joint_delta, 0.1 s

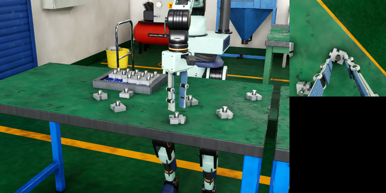R joints -12 67 -4 46 4 67 -53, 701 125 68, 1 1 -100, 88 -47 0, 37. Torso joints 405. Base. Camera 1763 445 480, -87 -36 -33, -38 92 0

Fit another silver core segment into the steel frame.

R501518501485500498500491 B500500500
